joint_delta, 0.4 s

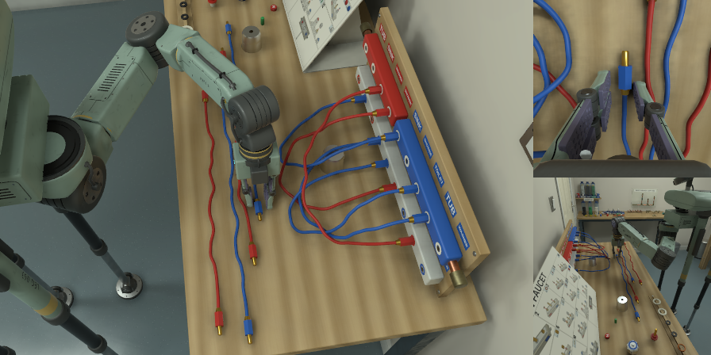R joints -66 91 70 129 -107 -96 24, 579 -25 26, 0 -16 -99, -100 1 0, 26. Torso joints 584. Base. Camera 516 -519 935, 8 51 -86, 99 -16 0

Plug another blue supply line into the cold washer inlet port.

R499495507503509503500500 B500500500
